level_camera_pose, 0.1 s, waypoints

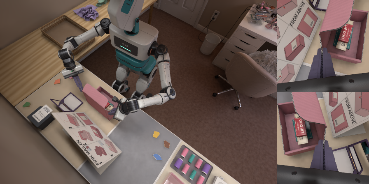R -344 957 528, 27 83 -50, -87 -1 -49, 2. L -129 958 359, -54 83 15, 27 1 96, 2. Base. Camera 1132, 5 88 48, 100 -6 0
R414739382527583450413499451002 L468740340446583515527501596002 B500500500

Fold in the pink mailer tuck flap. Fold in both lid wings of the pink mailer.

R415739383519583447406499465000 L468740341444583507513500599000
